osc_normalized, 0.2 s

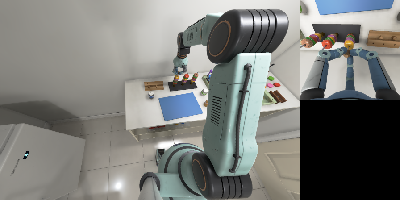R 583 8 181, 6 -8 -99, 38 93 -5, 12, tips 0 -17 146, 7 4 143, -14 8 146. Base. Camera 35 211 731, 49 0 -87, 1 -100 0

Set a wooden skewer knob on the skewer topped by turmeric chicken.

[0.005, 0.000, -0.008, 0.000, 0.000, 0.000, 1.00, 0.000, 0.000, 0.000, 0.000, 0.000, 0.000, 0.000, 0.000, 0.000, 0.000, 0.000, 0.000]
